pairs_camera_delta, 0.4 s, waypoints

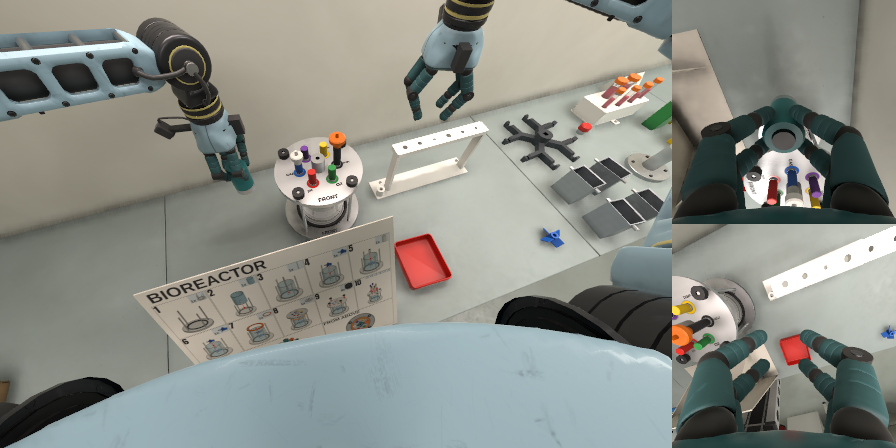R 179 -222 460, 0 48 88, 100 1 0, 33, tips 19 -25 131, 19 24 131, -19 24 131, -19 -24 131. L -212 -116 514, 0 48 88, -15 -87 47, 13, tips 21 12 127, 19 -17 129, -19 -19 130, -19 19 130. Base. Camera 629, 0 -48 -88

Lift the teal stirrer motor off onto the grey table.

R: position x=+0 y=+0 z=+0 grip=+1 thumb thumb_x=+0 thumb_y=+0 thumb_z=+0 index index_x=+0 index_y=+1 index_z=+0 middle middle_x=+0 middle_y=+1 middle_z=+0 ring ring_x=+0 ring_y=-1 ring_z=+0 | L: position x=-57 y=+73 z=+96 rotation rx=-0.2 ry=-0.1 rz=+0.1 grip=-13 thumb thumb_x=-3 thumb_y=-31 thumb_z=-22 index index_x=+0 index_y=+48 index_z=-46 middle middle_x=+0 middle_y=+51 middle_z=-48 ring ring_x=+0 ring_y=-51 ring_z=-47 | base forward=+0 left=+0 turn_left=+0.0
